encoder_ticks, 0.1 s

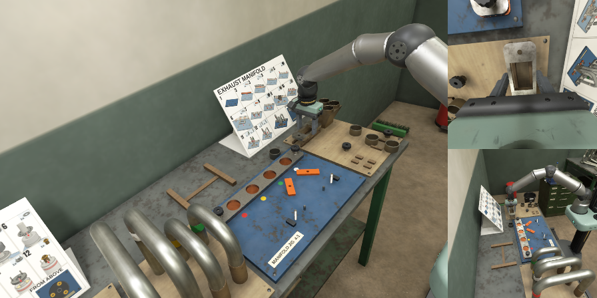R joints 15 55 5 67 -4 58 79, 682 -143 38, 0 0 -100, 100 1 0, 58. Torso joints 535. Base. Camera 133 662 675, 67 -47 -58, -66 -74 -16
2222,2670,2104,2812,1997,2713,2950,58,535,0,0,2048

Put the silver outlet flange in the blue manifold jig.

2215,2642,2103,2840,1999,2712,2957,47,535,0,0,2048
